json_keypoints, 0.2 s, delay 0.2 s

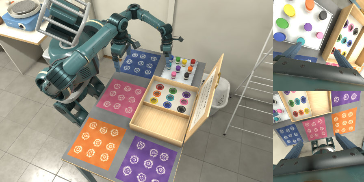R 352 -23 405, 0 0 -100, 0 -100 0, 110. L 490 325 130, 24 -24 -94, 16 -95 29, 110. Base. Camera 710 -641 1091, -27 55 -79, 92 38 -5
{"right": {"points": [351.5, -23.6, 525.2, 351.6, 41.6, 405.3, 351.6, -88.4, 405.1]}, "left": {"points": [461.0, 354.4, 243.1, 500.4, 263.8, 148.9, 480.1, 386.7, 111.8]}, "base": [0.0, 0.0, 0.000]}

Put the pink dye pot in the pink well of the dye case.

{"right": {"points": [351.5, -23.7, 524.6, 351.6, 41.6, 404.7, 351.6, -88.4, 404.4]}, "left": {"points": [482.0, 324.5, 233.7, 520.0, 246.4, 128.4, 512.1, 374.9, 110.4]}, "base": [-0.1, 0.0, 0.000]}
